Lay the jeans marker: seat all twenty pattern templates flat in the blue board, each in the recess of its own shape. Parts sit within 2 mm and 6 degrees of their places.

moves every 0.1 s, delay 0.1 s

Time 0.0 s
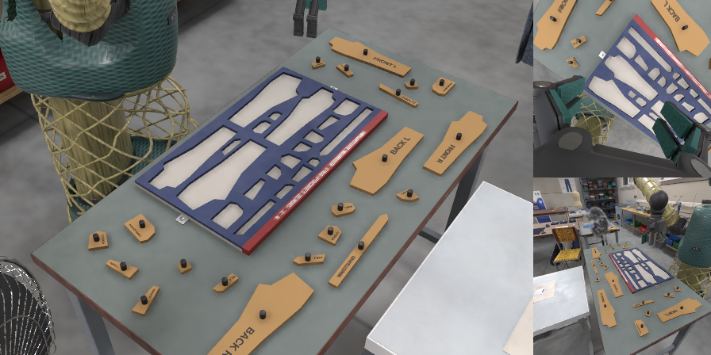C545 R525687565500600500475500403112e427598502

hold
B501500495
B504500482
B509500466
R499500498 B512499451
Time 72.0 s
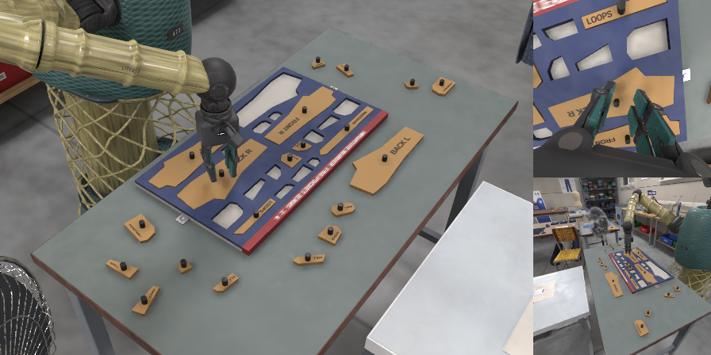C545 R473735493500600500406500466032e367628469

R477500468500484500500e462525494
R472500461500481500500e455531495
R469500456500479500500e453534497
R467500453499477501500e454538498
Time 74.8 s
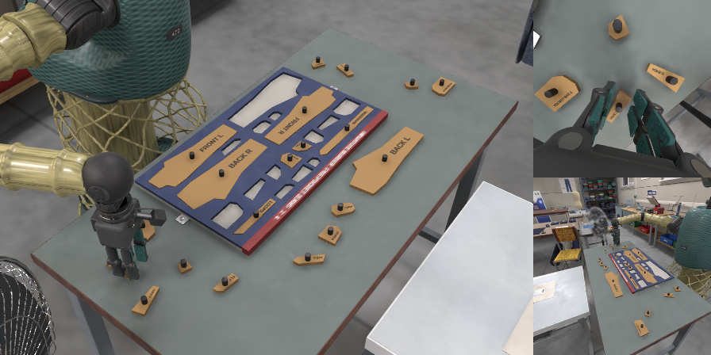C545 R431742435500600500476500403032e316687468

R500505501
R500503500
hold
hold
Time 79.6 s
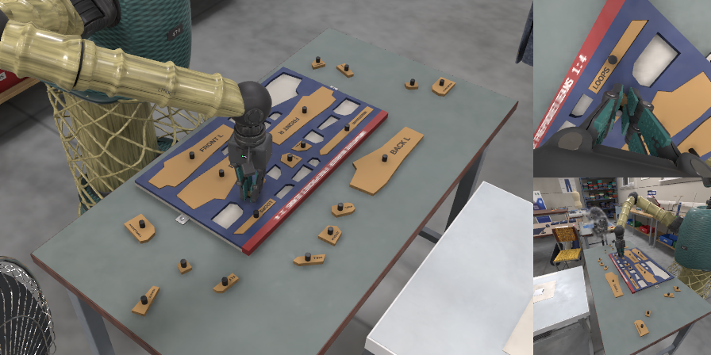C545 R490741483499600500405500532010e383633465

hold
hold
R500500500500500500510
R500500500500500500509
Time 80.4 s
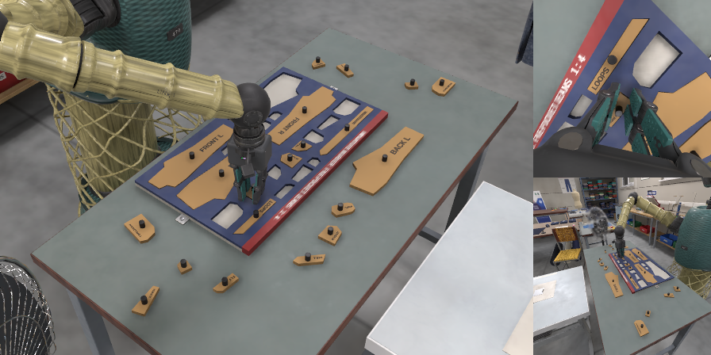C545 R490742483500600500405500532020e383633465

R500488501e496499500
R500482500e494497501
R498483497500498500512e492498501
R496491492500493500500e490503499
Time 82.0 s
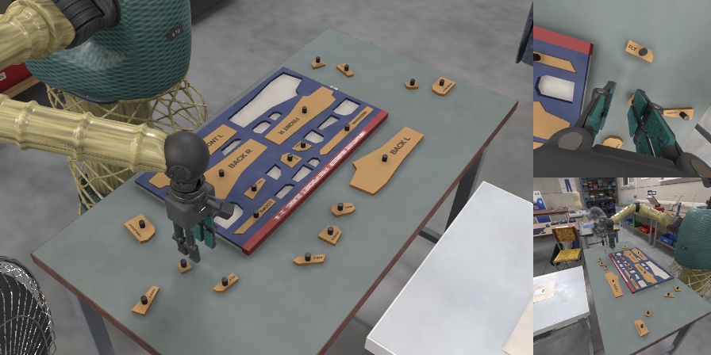C545 R463736439500600501440501420032e348655461

R494511489499490501500
hold
R500500500
hold
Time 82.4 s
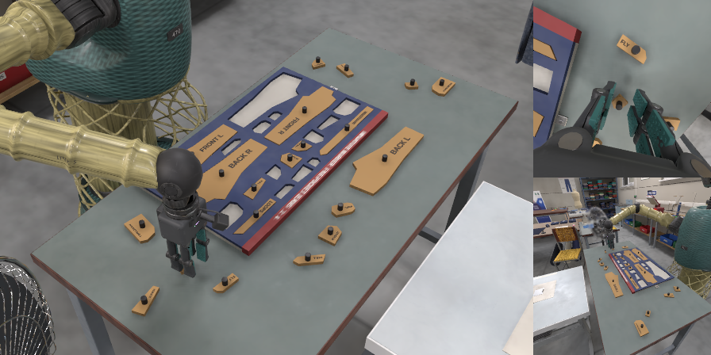C545 R461739435500600500451500413032e346658461

hold
hold
R500504501
R500509501
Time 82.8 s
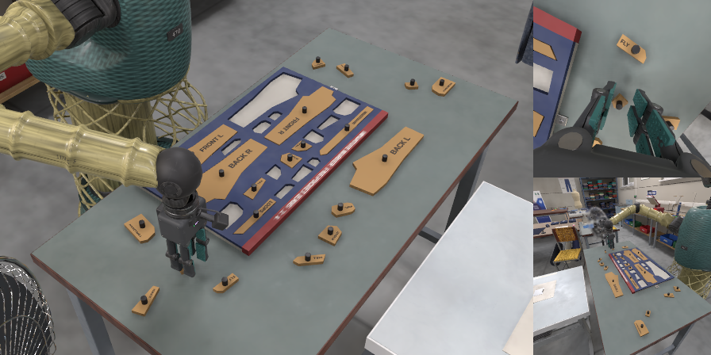C545 R461739435500600500450500413032e346658461

R501510500
R501508500
R500505501e498505499
R500503501
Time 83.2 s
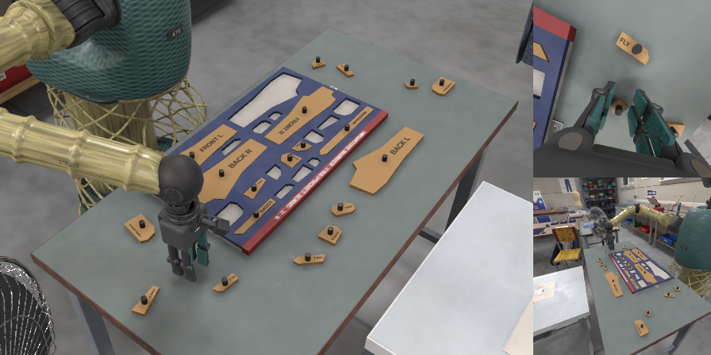C545 R461744435500600500450500413032e346658460

hold
hold
R500499501500500500468
hold
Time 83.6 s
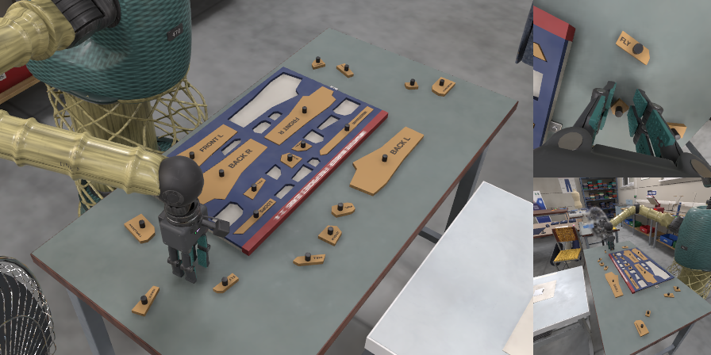C545 R461744435500600500450500413031e346659460

hold
hold
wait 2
R500495501
R500490501
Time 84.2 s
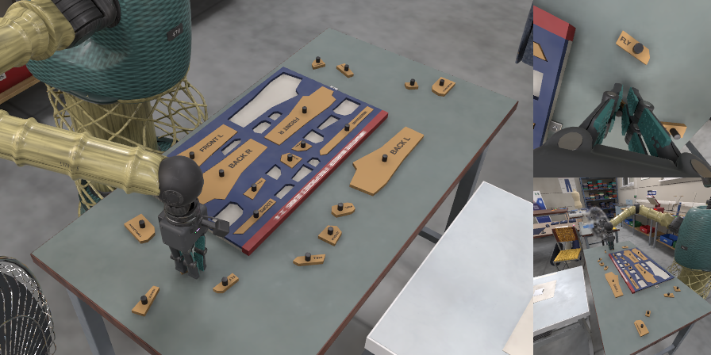C545 R461744435500600500450500413011e346660460

R500483501
R501480502
R506480506500503500500
R512482513500506500500
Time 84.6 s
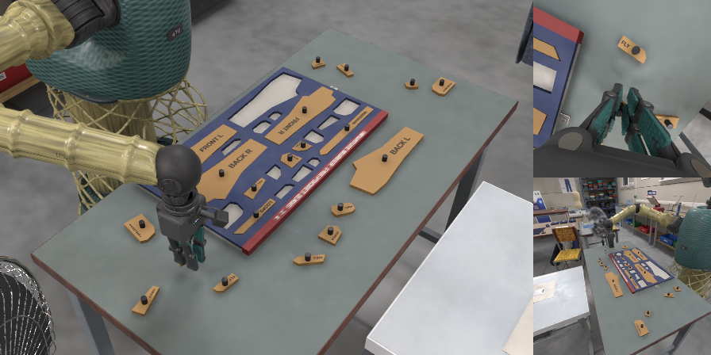C545 R461737436500600500450500414011e345658461

R520486523500510500500e516486500
R527490531500514500500e525484499
R535495539500519500500e533478500
R540498545500522500500e541473502
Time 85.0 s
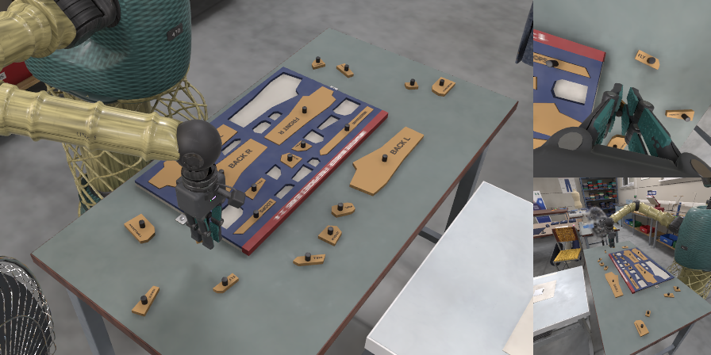C545 R471732446500600500435500424011e352652461

R543499548500522499500e545474503
R543499548500522499500e547476505
R542499547501523499500e549475508
R542500547501523499500e550477510
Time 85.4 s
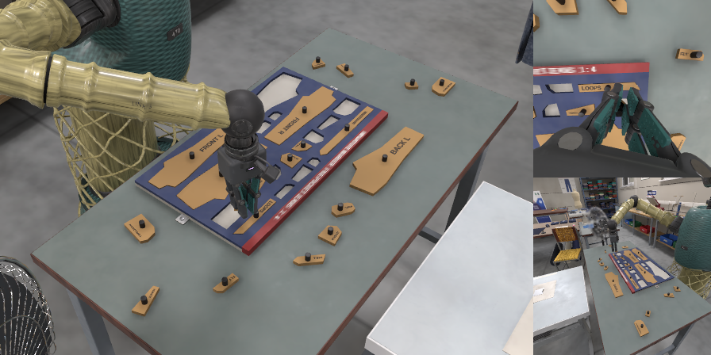C545 R489731466499600499414499450011e372640462

R543500548501522499500e552479512
R543499547500522499500e553480515
R543499547500523499500e553481518
R541500546501522499500e552483520
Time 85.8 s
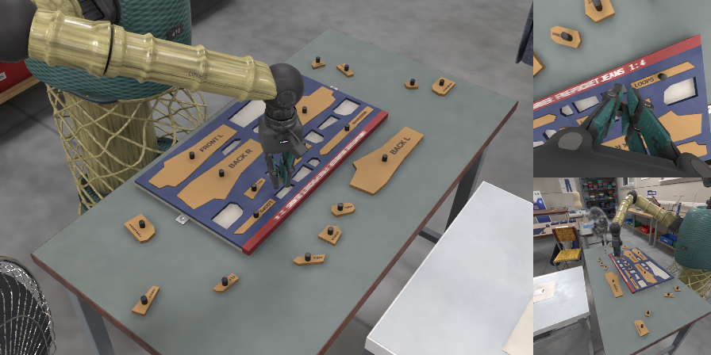C545 R508731487499600499402499482011e395630468

R537501541501519499500e547487520
R531504535500516499500e540491518
R523509525500513499500e531497513
R516512516500509499500
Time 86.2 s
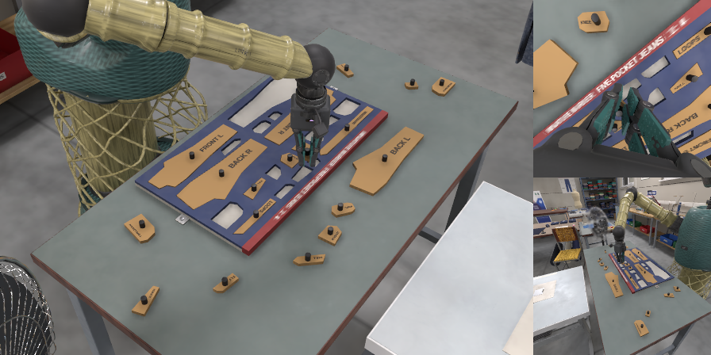C545 R523733504499600499400499509011e416624477

R508513508
R502510503
R500505500
hold
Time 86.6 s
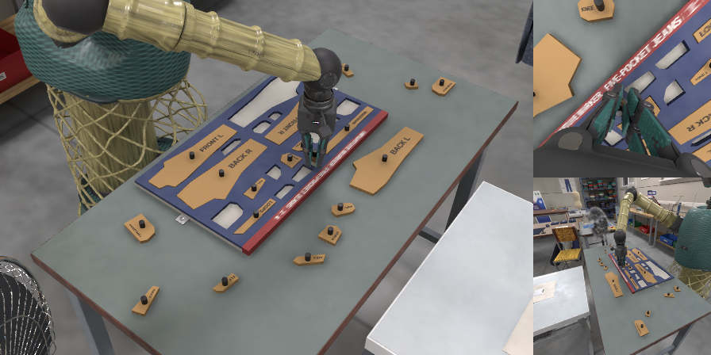C545 R526738507500600500401500514011e423624479

hold
hold
R500501500
R500502500
R500502500
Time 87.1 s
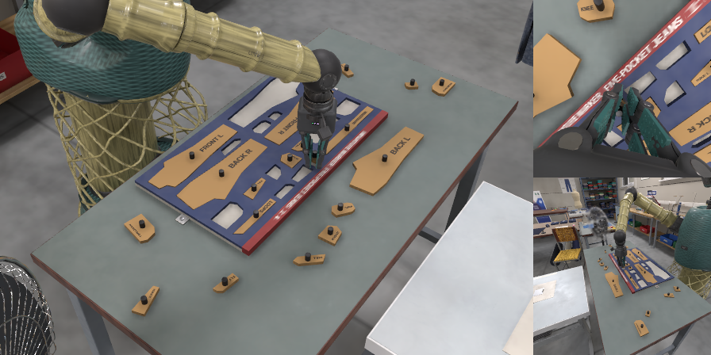C545 R526738506500600500401500514011e423624479

R500502500
hold
R500502501
R500503501
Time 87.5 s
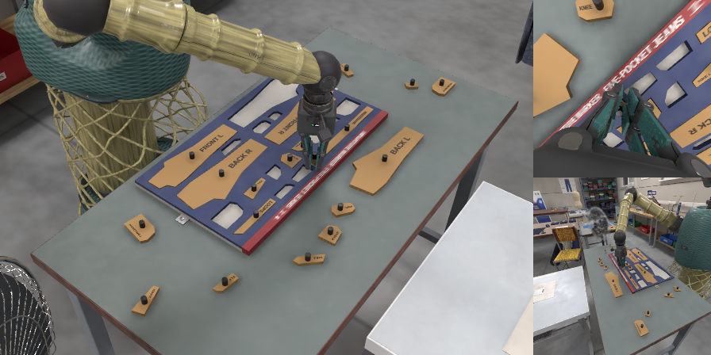C545 R526739506500600500401500514011e423624479

R500505500
R500505500
R500504500
R500502501
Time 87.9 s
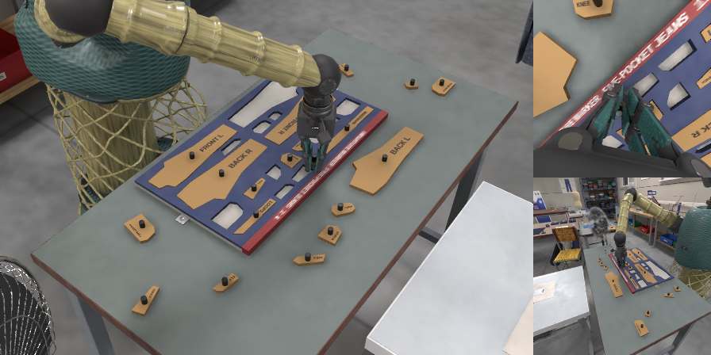C545 R526741506500600500401500514011e424625479

hold
hold
R500500500
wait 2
R499501500
Re498504496
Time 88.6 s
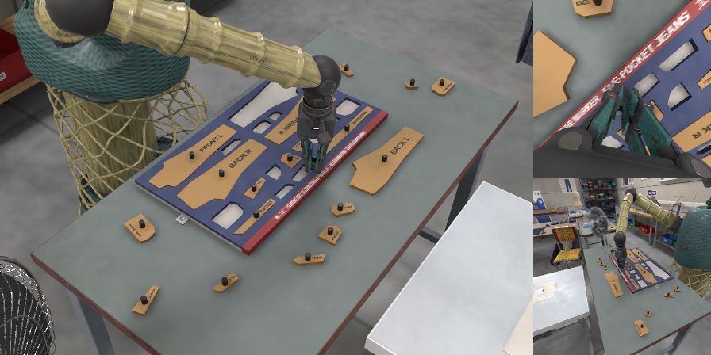C545 R526742506500600500401500514010e424625479

hold
hold
hold
R500501500500500500510
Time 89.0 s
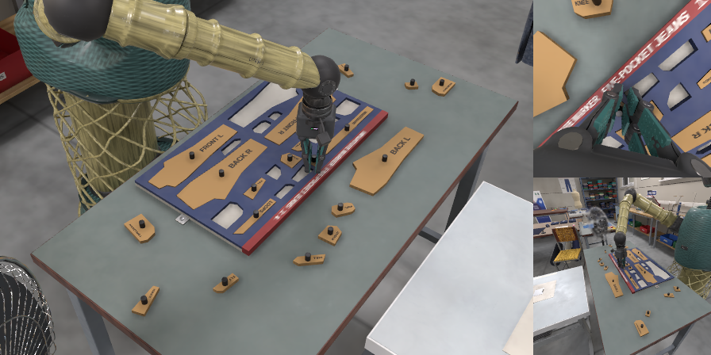C545 R526742506500600500401500514010e424626478

R500501500500500500509
hold
hold
R500498501
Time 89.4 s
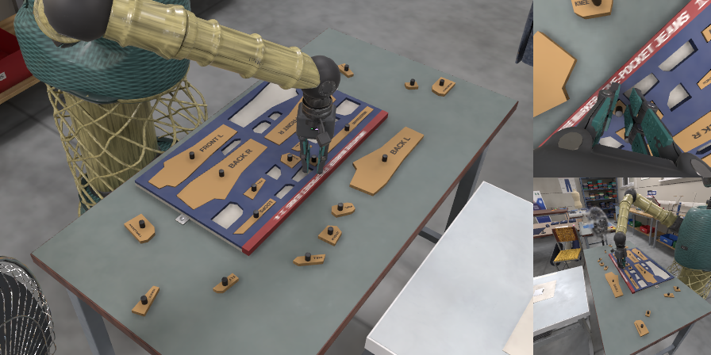C545 R526742506500600500401500514019e424626478

R500494501
R500487500
R500481500
R505483501500500500512
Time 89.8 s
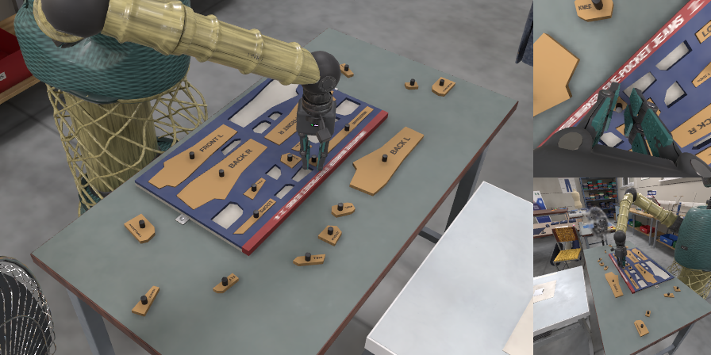C545 R525738506500600500401500514020e423625478

R512491501
R523499502e519506505
R536501502e530509508
R547500503e539511513
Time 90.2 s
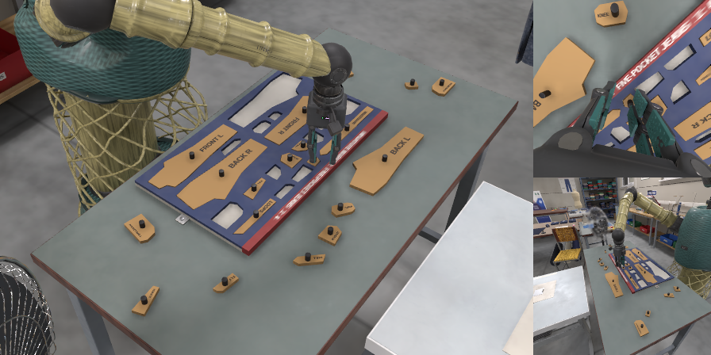C545 R533735507500600500401500514032e426624480

R556500505e546514517
R557501505e547516519
R551503504e542517518
R540507503e533517514
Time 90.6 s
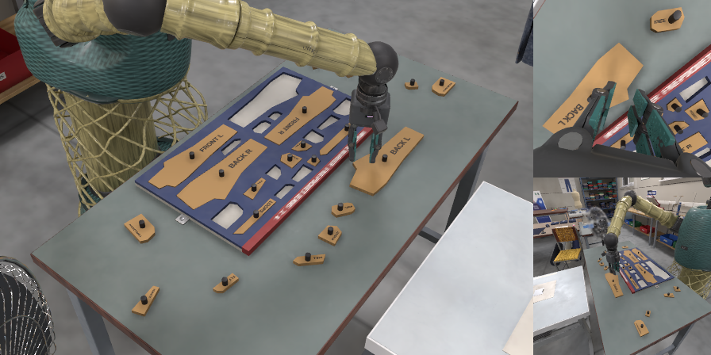C545 R556735508499600500401499514032e445630487

R528512502
R517511501
hold
hold
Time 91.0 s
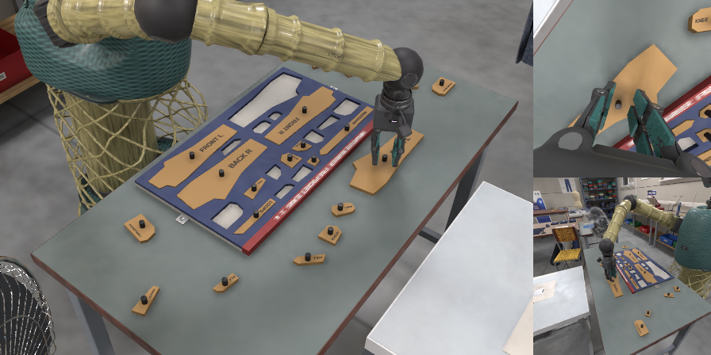C545 R567739509499600500401499514032e456636492

R499499500
hold
R500503500
R500507500
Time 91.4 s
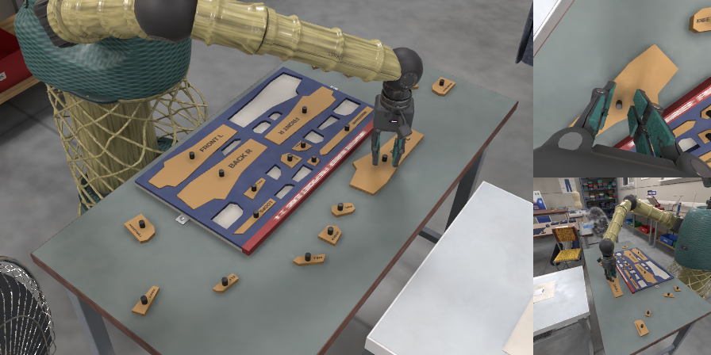C545 R567739509500600500401500514032e457636492

R500510500
R500509500
R500507500
R500504500
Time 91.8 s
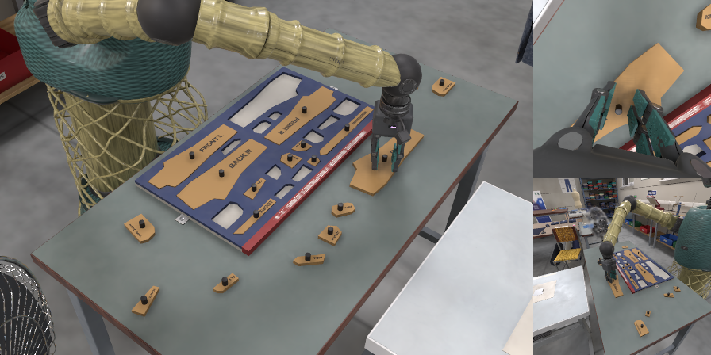C545 R567743509500600500401500514032e457638492

hold
hold
R500500501500500500490
R500500501500500500468
hold
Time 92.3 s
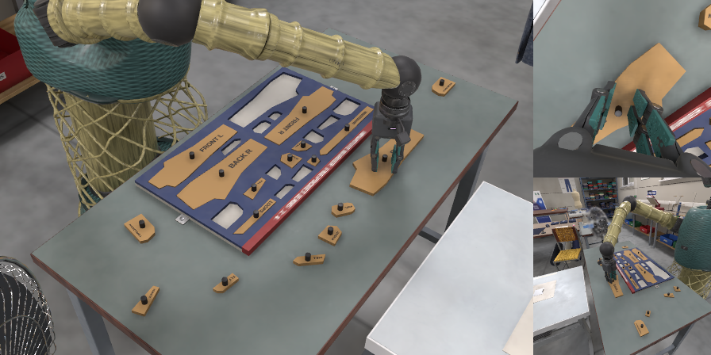C545 R567744509500600500401500514032e458638492

hold
hold
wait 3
R500496500
R500491500e498499498
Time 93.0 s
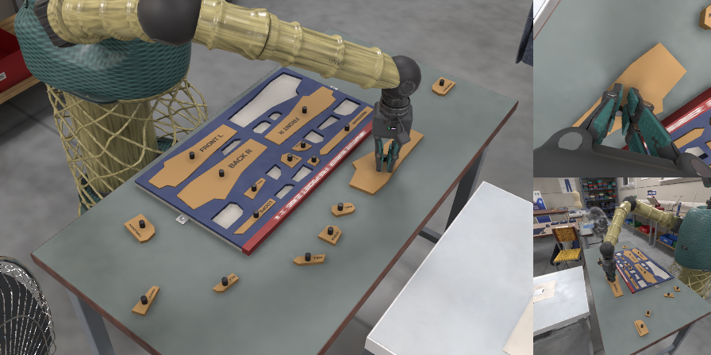C545 R567744509500600500401500514011e458638492

R500483500
R499479501
R496479504500495500500
R492482509500489501500
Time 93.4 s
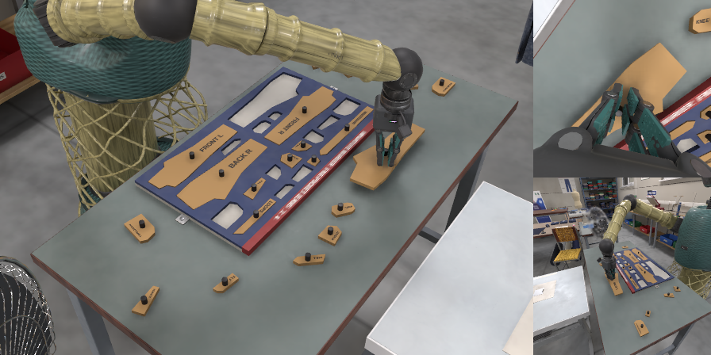C545 R567738509500600500401500514011e456635492

R486487514500481501500e488495494
R481490520500473500500e485497490
R475494526501466500500e483498488
R472497530501461500500e484499488
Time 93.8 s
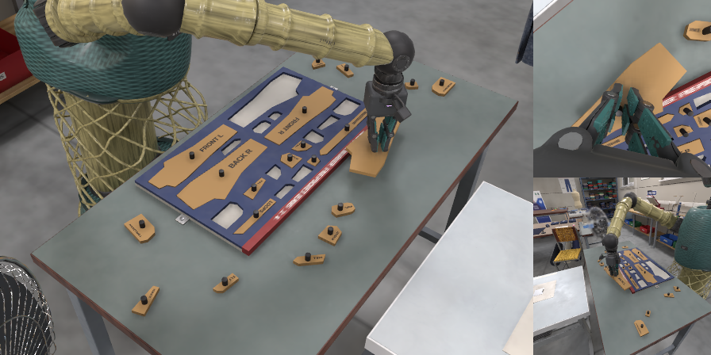C545 R561732515500600499401500486011e451632490

R470500532500458501500e485501489
R470500531500458501500e486502490
R470500531501459501500e487503490
R469500531501459501500e488503490
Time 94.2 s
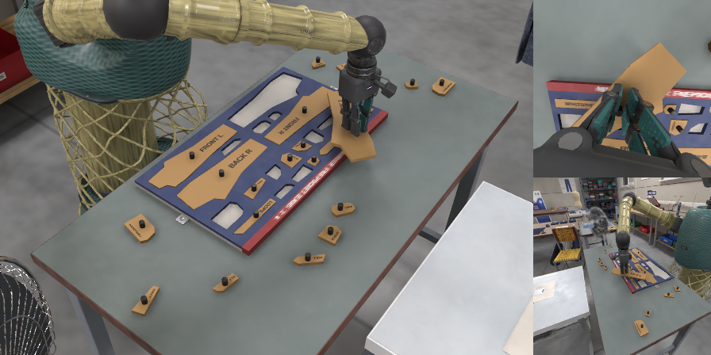C545 R549731528500600499427500432011e444632485

R470500532500459501500e491504491
R470500532500459501500e492505492
R470500532501458501500e493505493
R470500531501458501500e494505494
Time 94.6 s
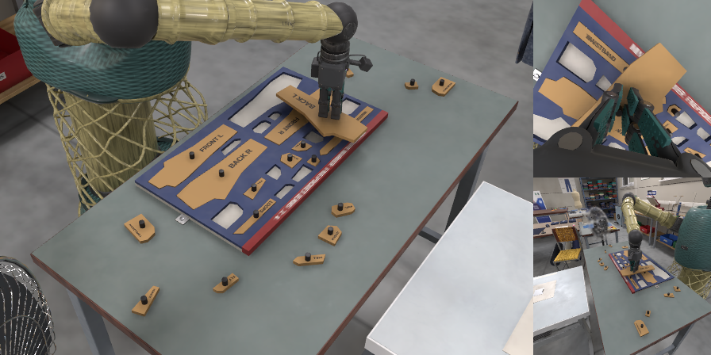C545 R535731542500600499481499402011e440633482

R470499531500459501500e497506495
R470500531500459501500e498505496
R471500531501459501500e499504497
R471500531501458501500e501506497
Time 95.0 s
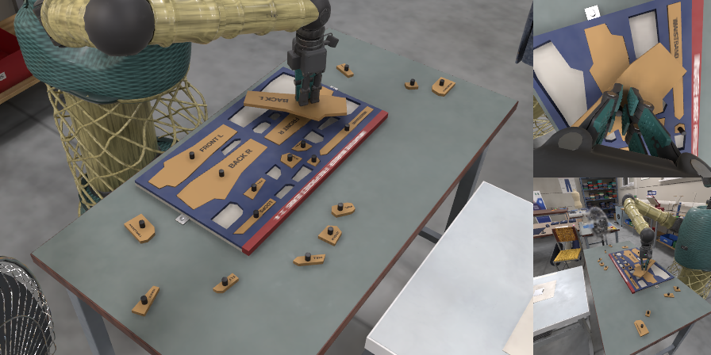C545 R522731555500600499543499410011e438635479

R471499531500459500500e503506498
R471500531500460500500e505505500
R473500527500464501500e506505501
R478502523500469501500e506505501
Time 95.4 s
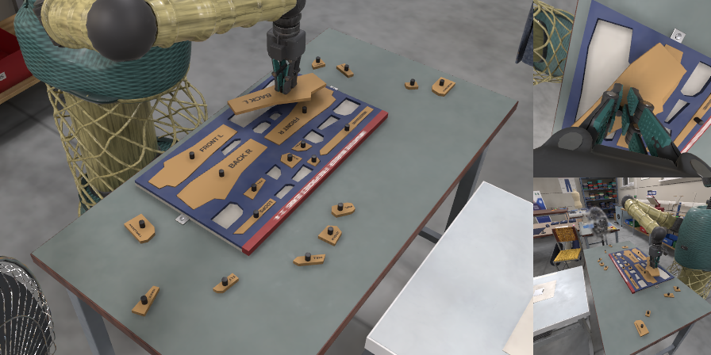C545 R510731569501600500588499452011e439637479

R484508517501478501500e508507502
R489515511501486501500e509510501
R495515505500493500500e507509500
R499511502
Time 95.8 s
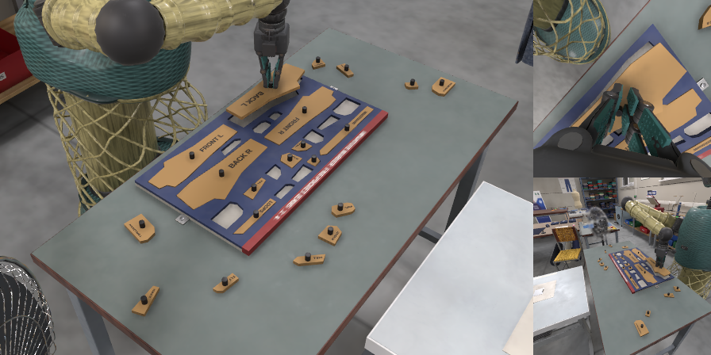C545 R502735577500600500599500485011e442640479

hold
R500500500500500500500
hold
R500500500
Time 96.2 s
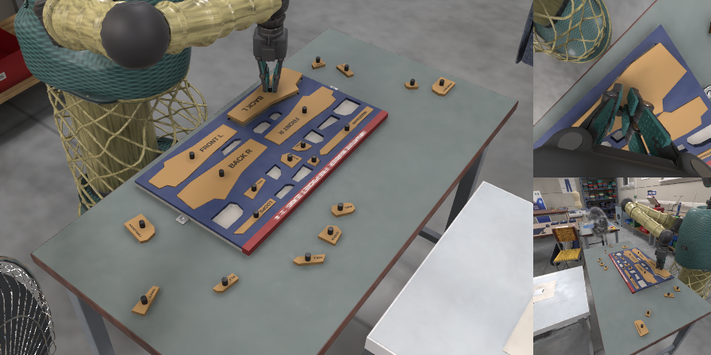C545 R502738577500600500599500488011e443642479

hold
R501501501
R500502501
R500503501
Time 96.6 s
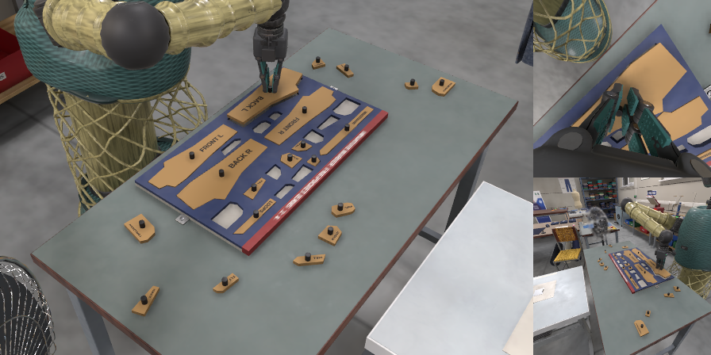C545 R502738577500600500599500488011e443642479

R500503501
R500502500
R500502500
R500503500
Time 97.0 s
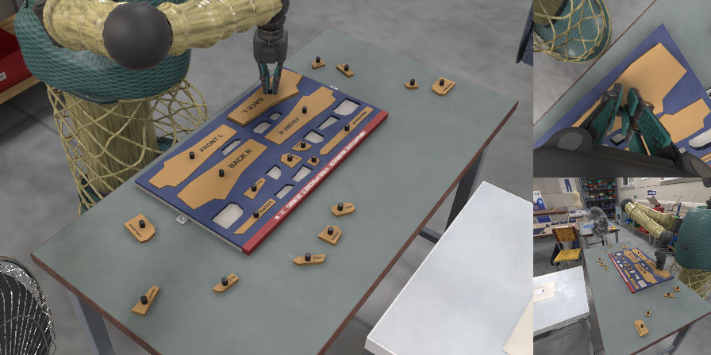C545 R502740577500600500599500488011e444642480

R500504501
R500505501
R500504500
R500502500
